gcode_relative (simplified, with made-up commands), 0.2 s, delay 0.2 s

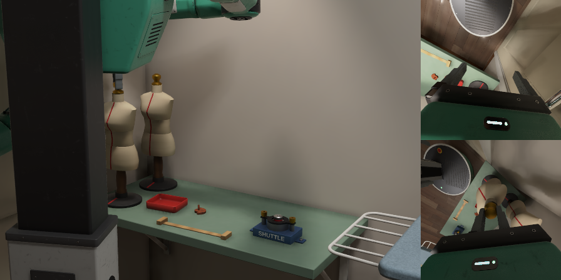R 541 102 357, 0 0 -100, 89 45 0, 26. L 297 136 198, 0 0 -100, 0 100 0, 110. Base. Camera -1189 -468 659, 95 16 -25, 17 -99 1

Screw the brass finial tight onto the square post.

T1 G91 G1 X0.3 Y0.6 Z0.0 A-0.3 B0.2 C-0.2 S43.8
